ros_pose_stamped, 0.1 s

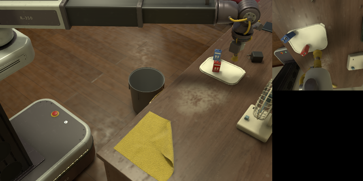R 541 -790 882, 0 0 -100, 0 -100 0, 40. Camera -307 -1056 1560, 53 47 -71, 64 -76 -2
pose: {position: {x: 0.5408, y: -0.7898, z: 0.8821}, orientation: {x: -1.000, y: 0.000, z: 0.001, w: 0.000}}
gripper: {position: 0.0400}

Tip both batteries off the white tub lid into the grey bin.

pose: {position: {x: 0.5422, y: -0.7896, z: 0.8769}, orientation: {x: -1.000, y: 0.000, z: 0.000, w: 0.000}}
